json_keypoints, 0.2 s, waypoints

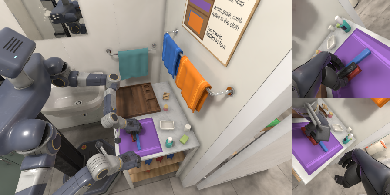R 393 -289 103, 0 0 -100, 94 34 0, 32, tips 15 24 124, 21 71 125, 4 70 125, -12 71 121, -28 73 110. L 445 -89 39, 0 17 -99, -100 5 0, 34, tips 15 -22 125, 21 -71 126, 3 -71 126, -13 -71 121, -28 -74 109. Base. Camera 429 -530 850, 15 66 -74, 97 -23 -1
{"right": {"points": [392.5, -289.0, 222.7, 368.4, -297.6, 102.6, 417.3, -280.0, 102.8], "thumb": [15.1, 23.5, 124.2], "index": [21.2, 70.7, 125.3], "middle": [4.3, 70.3, 125.2], "ring": [-12.4, 70.7, 121.3], "little": [-28.0, 73.0, 109.6]}, "left": {"points": [444.6, -110.0, 157.0, 418.2, -88.0, 38.9, 472.2, -90.7, 38.7], "thumb": [15.1, -22.3, 124.7], "index": [20.6, -71.4, 125.8], "middle": [3.4, -71.2, 125.6], "ring": [-12.6, -71.4, 121.4], "little": [-27.6, -73.8, 109.4]}, "base": [0.0, 0.0, 0.000]}

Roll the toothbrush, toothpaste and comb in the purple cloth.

{"right": {"points": [393.2, -288.9, 222.8, 367.7, -299.3, 102.7, 419.2, -277.7, 102.9], "thumb": [15.1, 21.5, 124.2], "index": [21.2, 72.7, 125.3], "middle": [4.3, 72.3, 125.2], "ring": [-12.4, 72.7, 121.3], "little": [-28.0, 75.0, 109.6]}, "left": {"points": [444.6, -109.4, 172.2, 416.8, -87.0, 54.3, 471.9, -89.0, 53.9], "thumb": [14.8, -22.1, 124.7], "index": [20.5, -72.1, 125.8], "middle": [3.5, -71.3, 125.5], "ring": [-12.6, -72.4, 121.4], "little": [-27.6, -74.8, 109.4]}, "base": [0.1, 0.1, 0.001]}
